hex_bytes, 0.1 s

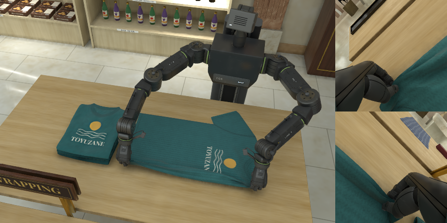R -173 1228 870, 3 98 20, -19 20 -96, 1, tips 14 29 104, 17 43 106, 7 42 105, -10 39 103, -23 40 92. L 403 1228 752, 3 98 19, 19 -20 96, 0, tips 18 -40 101, 16 -53 106, 5 -49 106, -11 -43 102, -24 -44 92. Base. Camera 2055, 1 71 70, 100 -1 0

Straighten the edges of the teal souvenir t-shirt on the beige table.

7FB8127FF800800800FFF7ED75A85A80B89083C7FD86B8237F386380E7E28638147FD7F47FB80C7FD801FFF7EA8A685A80378682F7FB79281C8007B180D7F37AC80D800800800
